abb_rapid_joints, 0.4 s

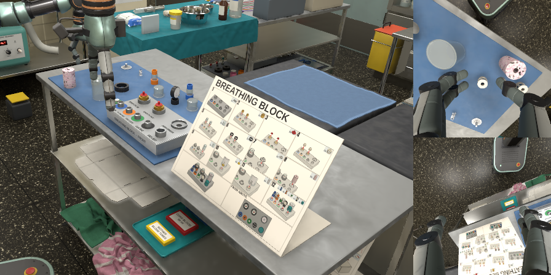R joints -14 129 120 119 -59 -63, 407 -380 367, 0 0 -100, 0 100 0, 126, tips 0 -75 146, 12 74 147, -12 74 147. L joints 6 34 99 35 -104 -37, 441 409 117, 0 -1 -100, -74 67 -1, 49, tips 0 34 145, 12 -33 147, -12 -32 147. Torso joints 861. Base. Camera 306 -1198 736, 32 80 -51, 94 -34 6
T_ROB_R: MoveAbsJ [-14.1,129.4,119.9,118.8,-58.8,-63.3], vmax, fine, tool0;
T_ROB_R: g_MoveTo 126.1;
T_ROB_R: Set_thumb [0.0,-74.9,145.6];
T_ROB_R: Set_index [11.5,73.6,146.7];
T_ROB_R: Set_middle [-11.5,73.6,146.7];
T_ROB_L: MoveAbsJ [6.3,34.3,99.3,35.3,-103.7,-36.8], vmax, fine, tool0;
T_ROB_L: g_MoveTo 49.3;
T_ROB_L: Set_thumb [0.0,33.8,145.4];
T_ROB_L: Set_index [11.5,-32.9,146.6];
T_ROB_L: Set_middle [-11.5,-32.3,146.8];
Set_torso [861.0];
Set_base [0.0,0.0,0.0];

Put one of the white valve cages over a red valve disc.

T_ROB_R: MoveAbsJ [-14.3,129.1,119.5,118.7,-59.0,-63.5], vmax, fine, tool0;
T_ROB_L: MoveAbsJ [6.4,33.9,99.3,34.9,-104.1,-36.8], vmax, fine, tool0;
T_ROB_L: g_MoveTo 49.8;
T_ROB_L: Set_thumb [0.0,34.1,145.4];
T_ROB_L: Set_index [11.5,-33.0,146.5];
T_ROB_L: Set_middle [-11.5,-32.2,146.9];
Set_base [-10.2,14.3,0.0];
